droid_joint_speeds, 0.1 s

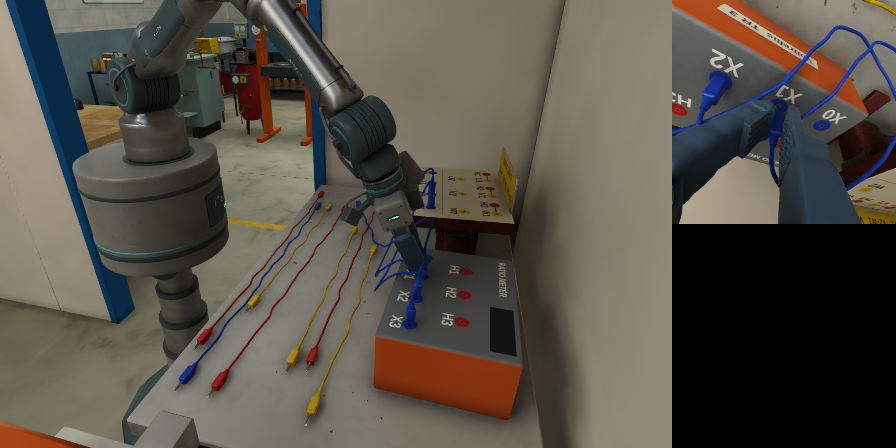R joints 40 52 80 30 35 -59, 627 -411 144, 39 4 -92, 5 100 7, 11. Torso joints 310. Base. Camera 503 -1032 532, -2 89 -46, 100 1 -2

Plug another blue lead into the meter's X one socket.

[0.00, 0.00, 0.00, 0.00, 0.00, 0.00, 1.00, 0.000, 0.000, 0.000, 0.00]
